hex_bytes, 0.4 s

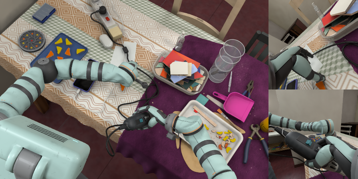R 73 995 359, -79 58 -21, -37 -18 91, 25, tips 11 16 104, 17 57 107, 2 50 105. L 62 1114 608, 0 100 0, -20 0 -98, 43, tips 13 -3 105, 12 -79 105, 6 -36 63. Base. Camera 1155, 6 90 44, 100 -7 0

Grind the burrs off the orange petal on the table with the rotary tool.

800800800800800800E0580080080080080080080080080075F8DA82680C7EDD13C1280177C8018008A8801800800800800800800
